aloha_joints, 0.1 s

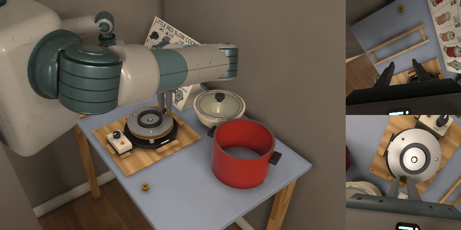R joints 71 11 -103 79 -106 71 72, 598 5 94, 0 0 -100, -2 100 0, 24. L joints 45 40 -56 99 58 -96 101, 583 270 149, 0 0 -100, 81 -58 0, 64. Torso joints 885. Base. Camera -252 -665 961, 62 46 -64, 58 -81 -2
[0.793, 0.705, -0.979, 1.734, 1.007, -1.673, 1.771, 0.50, 1.243, 0.185, -1.802, 1.374, -1.850, 1.235, 1.253, 0.18, 0.885, 0.000, 0.000, 0.000]

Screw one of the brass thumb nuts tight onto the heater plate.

[0.794, 0.706, -0.979, 1.735, 1.008, -1.674, 1.771, 0.50, 1.210, 0.192, -1.743, 1.377, -1.894, 1.279, 1.898, 0.15, 0.884, 0.000, 0.000, 0.000]
